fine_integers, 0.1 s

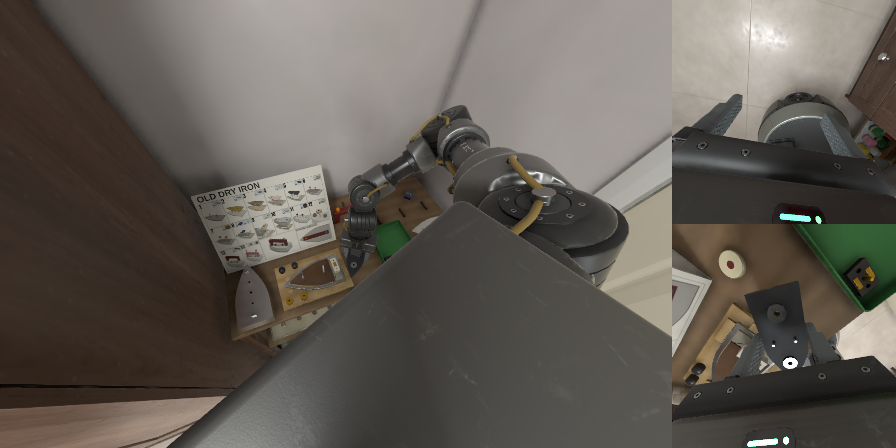R 353 -346 877, 0 1 -100, -81 -58 0, 58. L -57 451 570, 0 0 -100, 93 -36 0, 110. Base. Head -40 55. Camera 106 -47 1609, 44 -37 -82, -64 -77 0
35321,-34622,87655,-27904,14350,68,5762,-5678,45117,56985,25941,17696,35,11000,0,0,0,-6975,9591

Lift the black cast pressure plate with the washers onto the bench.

34617,-36379,86038,-29120,11732,-2,4554,-5685,45154,56951,25936,17693,29,11000,-4,-1,-3,-6972,9591
